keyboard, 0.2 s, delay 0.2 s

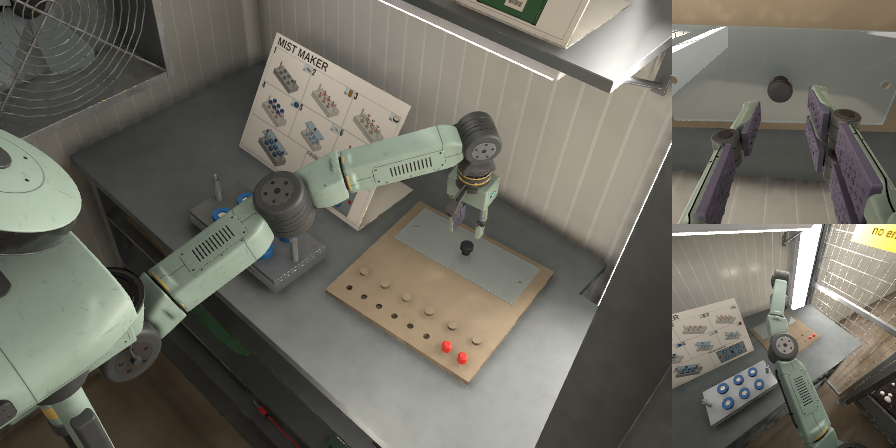R 268 969 955, 8 99 10, -79 0 62, 38. Camera 1074, 0 71 70, 100 0 0

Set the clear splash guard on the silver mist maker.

-
